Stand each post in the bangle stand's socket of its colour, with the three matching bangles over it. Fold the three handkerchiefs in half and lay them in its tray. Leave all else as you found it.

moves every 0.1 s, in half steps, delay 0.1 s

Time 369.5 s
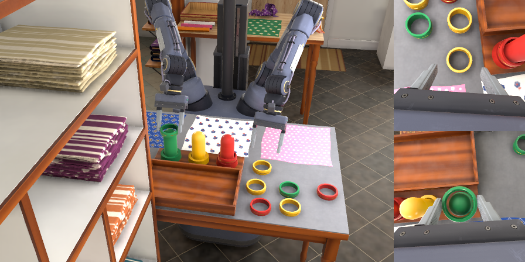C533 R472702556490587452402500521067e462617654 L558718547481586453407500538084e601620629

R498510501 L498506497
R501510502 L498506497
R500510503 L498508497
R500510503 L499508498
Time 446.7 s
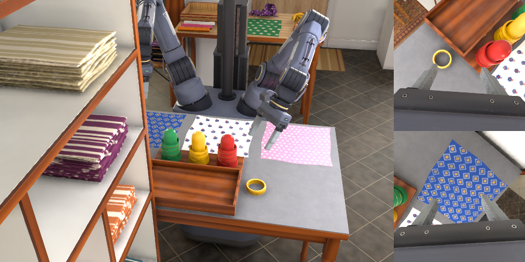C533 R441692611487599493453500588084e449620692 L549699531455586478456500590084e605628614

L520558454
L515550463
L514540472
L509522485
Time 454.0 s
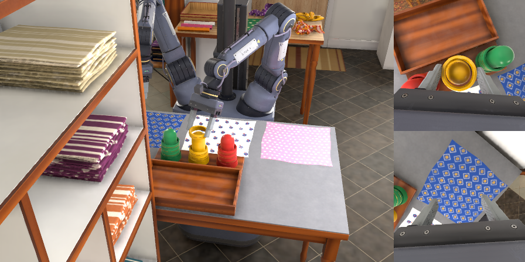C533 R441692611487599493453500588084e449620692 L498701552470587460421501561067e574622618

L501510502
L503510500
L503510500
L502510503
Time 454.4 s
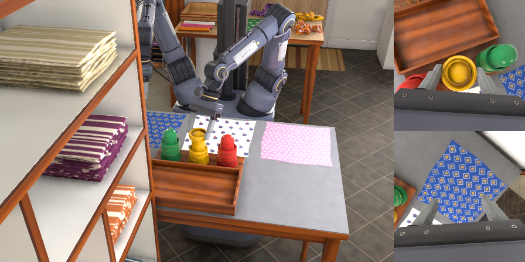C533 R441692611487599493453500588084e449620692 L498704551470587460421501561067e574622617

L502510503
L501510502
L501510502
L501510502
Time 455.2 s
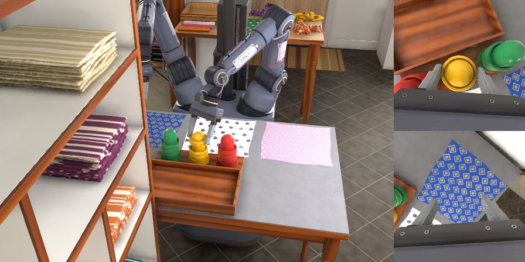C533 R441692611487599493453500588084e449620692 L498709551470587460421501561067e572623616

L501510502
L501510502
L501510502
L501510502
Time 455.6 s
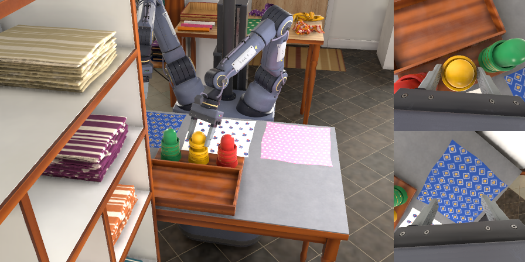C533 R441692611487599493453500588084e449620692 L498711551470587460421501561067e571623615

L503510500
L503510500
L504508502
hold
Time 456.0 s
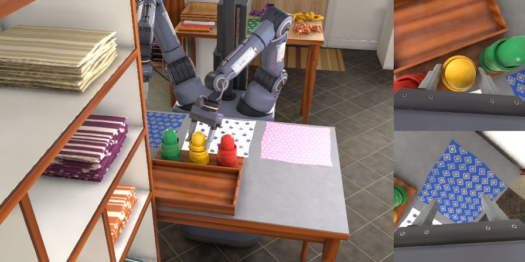C533 R441692611487599493453500588084e449620692 L498714551470587460421501561067e570623614

hold
hold
L501498502500500500517
hold
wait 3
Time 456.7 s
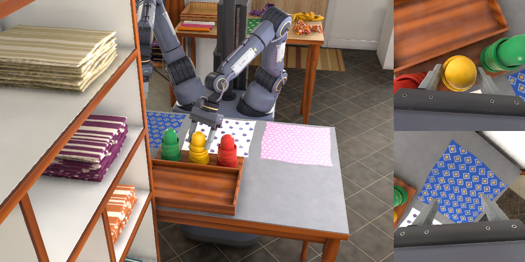C533 R441692611487599493453500588084e449620692 L498714551470587460421501561074e570624614

hold
hold
hold
R508500501500504497472 L507482509
R516504501500510497500 L516464521
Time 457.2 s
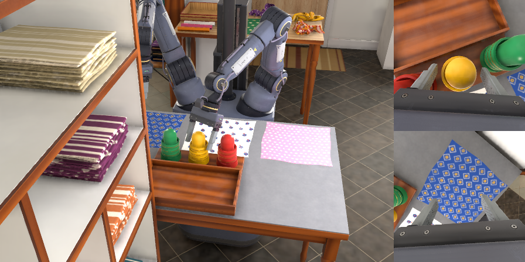C533 R441692611487599493453500588084e449620692 L498714551470587460421501561084e570624614

R521506501502514499500 L522446531
R524508502500516497500 L527438535
R528510501500518497500 L538438542500506497500
R531510501502520496500 L547444547504514495500
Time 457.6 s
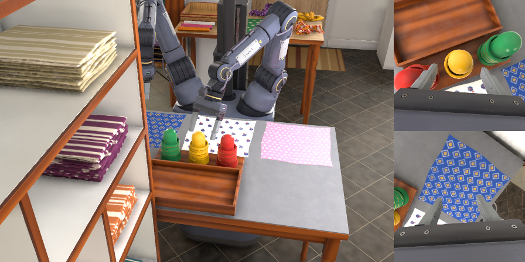C533 R445694610489599495461500592060e449619690 L502705557470587460421501561084e577620621

R536512500501522494500 L553466545505522491500
R537514499501522494500 L551488539507528487472
R542518498501524494500 L552502538509532485500
R546518497501524494500 L550506535509532485500
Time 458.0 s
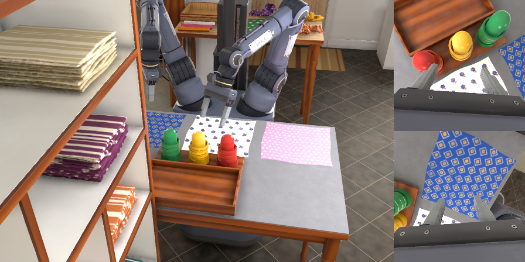C533 R452696610492600498476500597056e450619687 L512697566470590467431503572084e589618628

R553522497502524496500 L551508533507532487500
R560528496502524496500 L551508533507532487500
R563530494499520496500 L551508533509532485500
R562530492499518496500 L550508535509530485500
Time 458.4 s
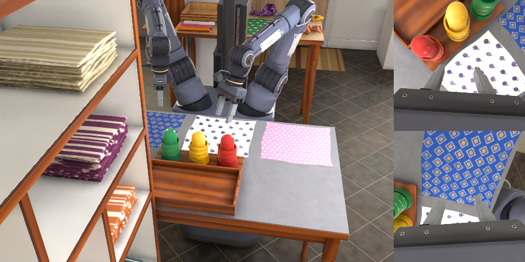C533 R462702609494600500494499600056e452618681 L523699573473594479450505586056e595618632

R561532493499516496500 L550508535506532485500
R559532492499516496500 L551510533506532485500
R559532492499514496500 L549514533509530485500
R561532491499512498500 L547518532509530485500
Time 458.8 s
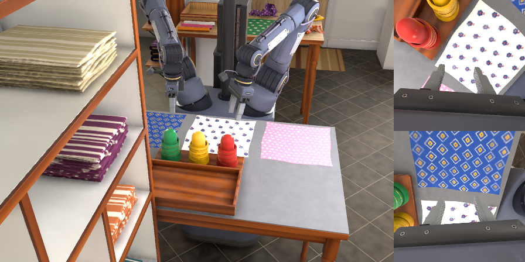C533 R477709607498600501508500600056e456616671 L534701580481598491474504597056e600618636

R561532491499512498500 L545524531506532485500
R559532492500512497500 L540530532503532485500
R553536494499510496500 L532542531502530486500
R546540494498510497500e535498460 L525554529502530486500
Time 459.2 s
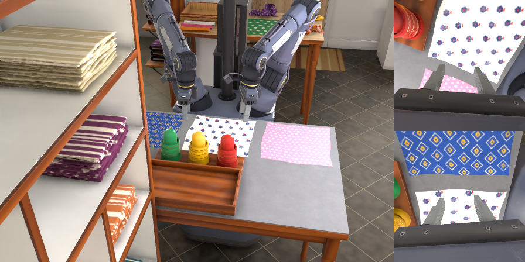C533 R490717604499600501517499599056e461616662 L543707587490599498498502600056e601618637

R530544497 L515568526500530487500
R519546498499504498500 L511580524501528489500
R506542501 L505576516499520493500
R501534502 L502564509499510496500
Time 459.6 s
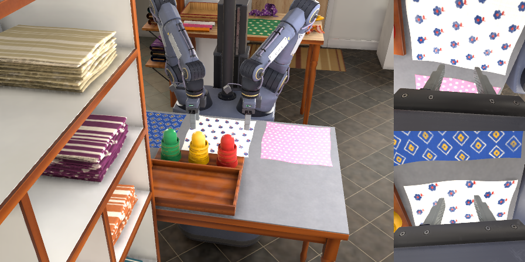C533 R495725603500600500521500598056e466616655 L546721591498600500517500599056e598618632

R500528503500500500500 L501550507
R500522503 L500536503
L498518501
R500504503
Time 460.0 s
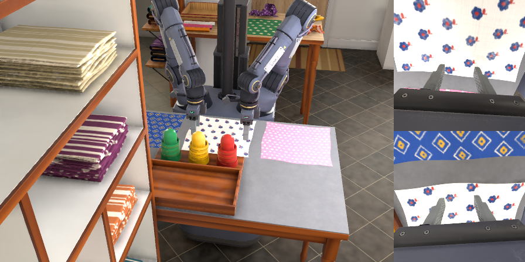C533 R496732603500600500521500598056e469617651 L547732592500600500521500598056e594620624

hold
L501498502
hold
hold
hold
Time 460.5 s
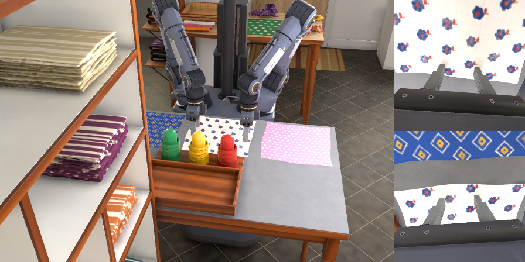C533 R495732603500600500521500598056e469617650 L547733592500600500521500598056e594620624

R498498501
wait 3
R501502502 L500502503
R501506502 L500506503
R500508503 L501508502
R498506501 L500506500
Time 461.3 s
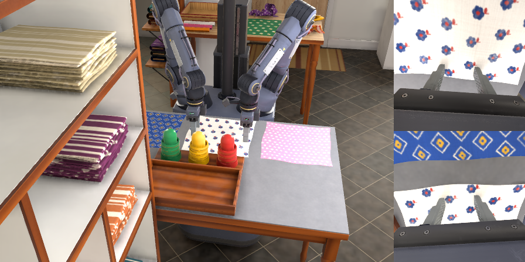C533 R495733603500600500521500598056e469617650 L547734592500600500521500598056e593620623

R498506501 L500506500
hold
R501504502
R501506502
hold
R501504502
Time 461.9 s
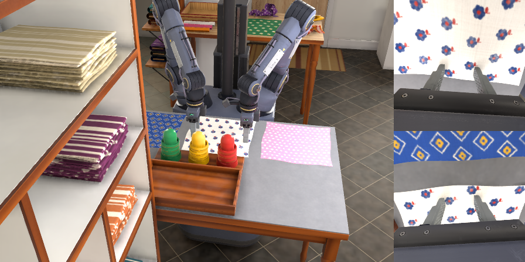C533 R495734603500600500521500598056e470617649 L547734592500600500521500598056e593620622

R501502502500500500490 L500504503500500500490
R501502502500500500490 L500502503500500500490
R500504503500500500490 L500502503500500500490
hold
R501502502
L500504500
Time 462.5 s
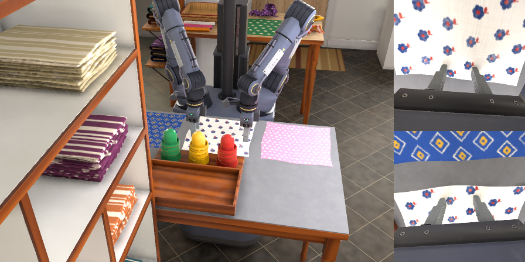C533 R495734603500600500521500598047e470617649 L547734592500600500521500598047e593620623

R501504502500500500494 L501504502500500500494
hold
L501502502
R500502503
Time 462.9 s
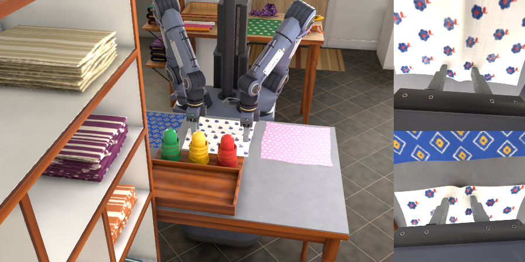C533 R495734603500600500521500598041e470617649 L547734592500600500521500598046e593620623

L500504503
R500504503
R500504503502500499492 L500504503500500500490
L500502503500500500490
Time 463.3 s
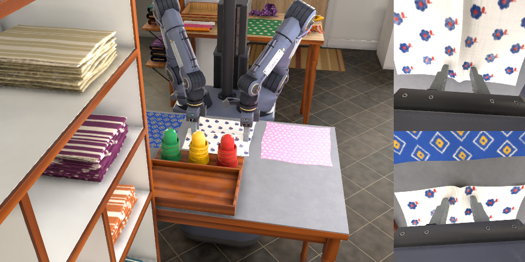C533 R495734603500600500521500598041e470617649 L547734592500600500521500598035e593620623

R500504503500500500492 L501502502500500500503
R500504503500500500504 L501504502
hold
hold
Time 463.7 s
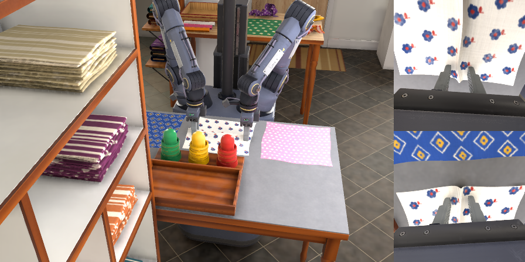C533 R495734603500600500521500598033e470618649 L547734592500600500520500598032e593620623

R500504503500500500492 L501504502500502500495
hold
L500502503500500500500
hold
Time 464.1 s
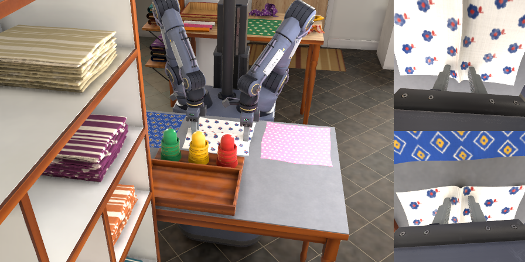C533 R495734603500600500521500598034e470617649 L547734592500600500521500598035e593620623

L501504502500500500490
hold
R500502503500500500493 L501504502500500500494
hold
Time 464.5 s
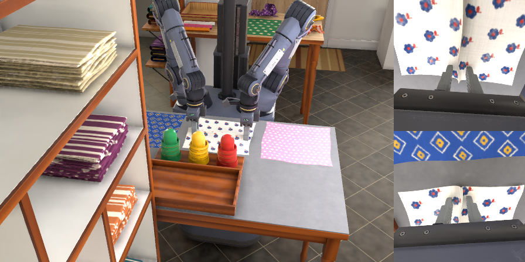C533 R495734603500600500521500598020e470618649 L547734592500600500521500598021e593620622

R500504503
L500502503
R500504503500500500492 L500502503500500500490
L501504502500500500490
L501504502500500500503
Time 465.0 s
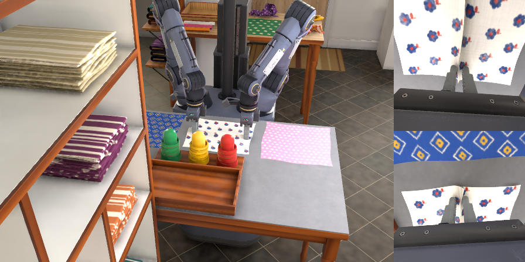C533 R495734603500600500521500598013e470617649 L546734592500600500521500598011e593620623

hold
R500504503502500499494 L501502502500500500494
R500504503500500500494 L501504502500500500494
R500504503500500500500 L500504503500500500493
L501504504500500500495
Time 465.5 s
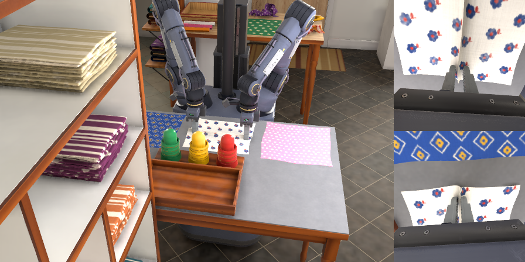C533 R495734603500600500521500598006e470617649 L546734592500600500520500598011e593620623

L501502504500500500495
hold
L501504502
hold
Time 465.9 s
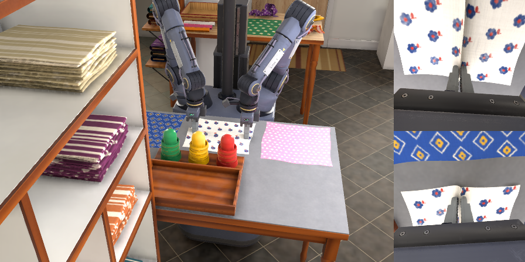C533 R495734603500600500521500598006e470618649 L546734592500600499520501598003e593620623

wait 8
L501502504
hold
L501504502
hold
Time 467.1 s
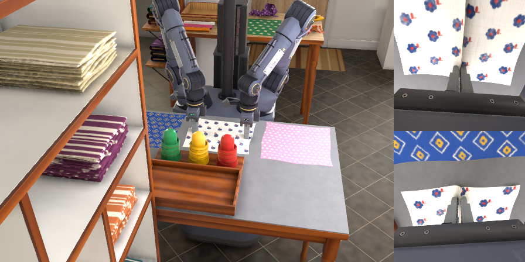C533 R495734603500600500521500598006e469618649 L546734592500600500520501598002e593620623

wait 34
R498498501 L500498503
R498490501 L500490503
R501482502500500500495 L500482503500502500500
R502474503 L501474502
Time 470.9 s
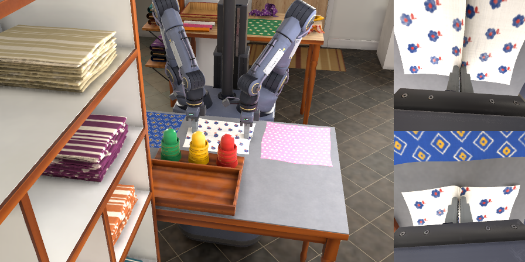C533 R495733603500600500521500598004e469617650 L546733592500600500521500598002e593620623

R501468502 L501468502
R498462501 L501462502
R498456501 L500456503
R501452502 L500450503
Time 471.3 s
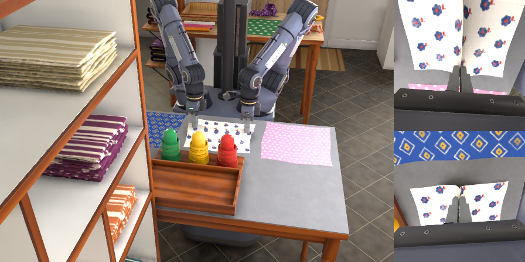C533 R495726603500600500521500598002e467616654 L547726592499600500521500598002e596619628

R501446502 L501446502502500499500
R500440500 L500440500
R498438501500498500500 L498438501
R497438500498498501500 L498438501
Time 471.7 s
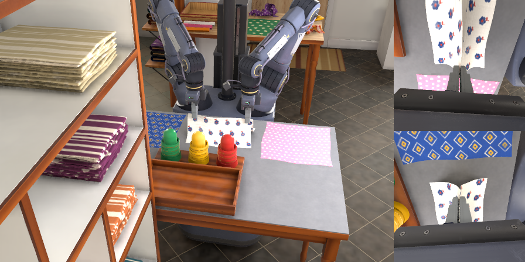C533 R495714603500600500521500598002e464615661 L547714592500600500521500598002e599618635

R498436497 L498436497497500500500
R496436495498500501500 L496436495
R495436494496500501500 L495436494496500501500
R494438492494500502500 L494438492496500501500
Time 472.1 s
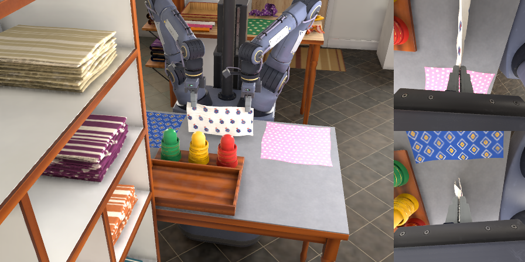C533 R495701602500600499520501598002e461615667 L546701591500600499521501598002e602617640

R491438492494500502500 L493438491493500501500
R490438487494500502500 L490438487493500501500
R490438487493500501500 L489438489493500501500
R490442487493500501500 L489442489494500502500
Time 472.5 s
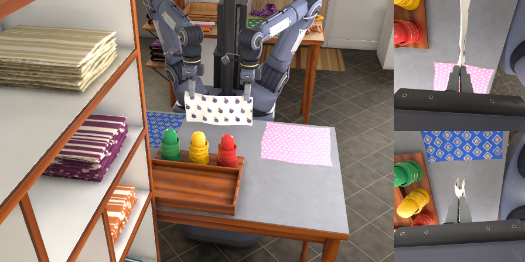C533 R493688600499600494520506598002e458615671 L544687589499600494521506598002e603617643

R491446489494500502500 L491446489494500502500
R493450491494500502500 L493450491493500501500
R494456492494500502500 L494456492493500501500
R492462493494500502500 L492462493
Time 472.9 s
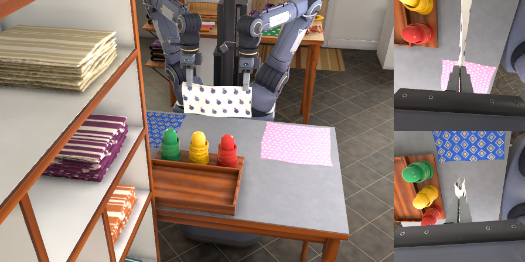C533 R491676597498599490520511597002e457615673 L542676586498599489521511597002e603617643

R495468494496500501500 L494468495496500501500
R496474495 L496474495
R497484500498500501500 L499484498
hold
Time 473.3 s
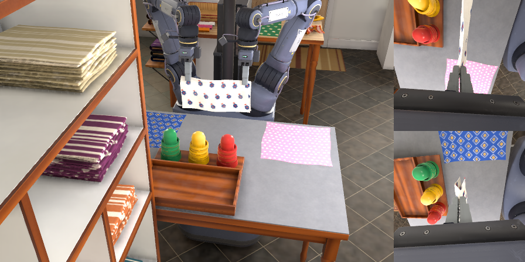C533 R490670595497599487520513597002e457615673 L541670585497599487521513597002e603617643

hold
hold
hold
hold
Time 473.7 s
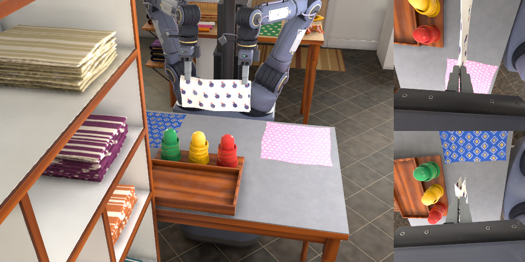C533 R490670595497599487520514597002e457615673 L541670585497599487521513597002e602617642

hold
hold
hold
hold
